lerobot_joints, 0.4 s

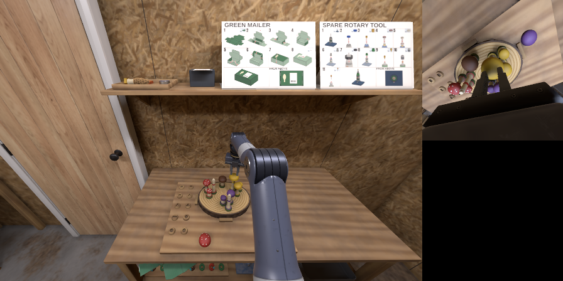R joints -1 52 49 0 79 16, 651 8 195, -1 0 -100, -27 -96 0, 23. Torso joints 508. Base. Camera 33 152 760, 87 -1 -49, -1 -100 0
{"j1.pos": -0.7, "j2.pos": 51.8, "j3.pos": 49.2, "j4.pos": 0.1, "j5.pos": 79.4, "j6.pos": 16.0, "grip.pos": 21, "t1.pos": 508.2, "forward.pos": 0.0, "left.pos": 0.0, "turn_left.pos": 0.0}

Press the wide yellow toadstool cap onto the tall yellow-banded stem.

{"j1.pos": -0.7, "j2.pos": 52.1, "j3.pos": 49.5, "j4.pos": 0.1, "j5.pos": 78.8, "j6.pos": 16.1, "grip.pos": 18, "t1.pos": 508.2, "forward.pos": 0.0, "left.pos": 0.2, "turn_left.pos": 0.0}
